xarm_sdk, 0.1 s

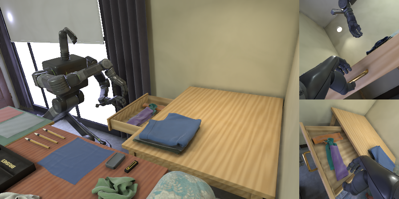R 521 24 906, -15 -8 -99, 87 47 -17, 38, tips 15 20 124, 21 73 125, 4 73 125, -13 74 122, -28 76 109. L 396 169 724, 88 0 -48, -48 0 -88, 34, tips 15 -23 124, 21 -72 125, 4 -71 126, -13 -72 122, -27 -73 110. Base. Camera 1403 -966 1413, -50 77 -40, 85 52 -7
right.set_servo_cartesian([521.3, 23.7, 906.2, -170.4, 0.0, 118.4])
right.set_gripper_position(334)
right.move_thumb(14.8, 20.3, 123.9)
right.move_index(20.9, 73.0, 125.4)
right.move_middle(3.8, 73.1, 124.9)
right.move_ring(-12.9, 73.7, 121.8)
right.move_little(-27.9, 75.9, 109.3)
left.set_servo_cartesian([396.0, 169.3, 724.0, -118.7, 0.0, -90.1])
left.set_gripper_position(298)
left.move_thumb(14.6, -22.6, 124.4)
left.move_index(21.2, -71.6, 125.3)
left.move_middle(3.7, -70.8, 125.6)
left.move_ring(-12.9, -71.6, 122.1)
left.move_little(-27.0, -73.4, 109.6)
base.move(0.0, 0.0, 0.0)

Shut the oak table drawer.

right.set_servo_cartesian([521.3, 23.5, 906.2, -170.4, 0.0, 118.4])
right.move_thumb(14.6, 20.1, 123.9)
right.move_index(20.8, 73.0, 125.3)
right.move_ring(-12.8, 73.3, 121.8)
right.move_little(-27.9, 75.5, 109.3)
left.set_servo_cartesian([397.5, 169.5, 723.8, -118.8, 0.0, -90.0])
left.set_gripper_position(300)
left.move_thumb(14.7, -22.3, 124.4)
left.move_index(21.1, -71.4, 126.0)
left.move_ring(-12.8, -71.6, 122.1)
left.move_little(-27.1, -72.7, 109.6)
